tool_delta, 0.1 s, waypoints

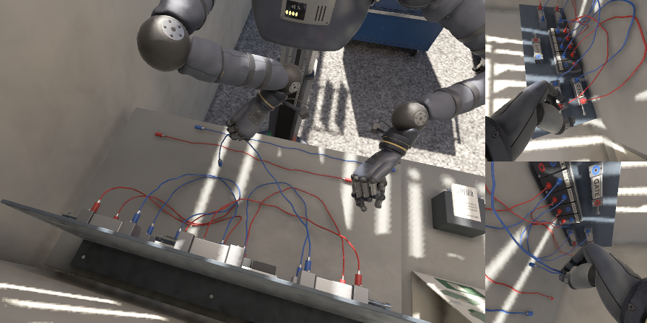R -34 659 451, -56 79 24, -40 0 -92, 0, tips 15 39 125, 17 51 126, 6 45 63, -10 43 56, -22 42 51. L 307 644 230, 18 65 -74, 97 0 23, 10, tips 15 -29 124, 16 -65 125, 7 -43 74, -10 -40 66, -22 -40 59. Base. Camera 848, -1 88 48, 100 1 0

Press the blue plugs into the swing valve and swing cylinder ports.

R618455565500500500500t502514495i502487495m500499501r500500500l501499501 L500499500500500500501t500500500i500500500m500501500r500500500l500500500 B500500499
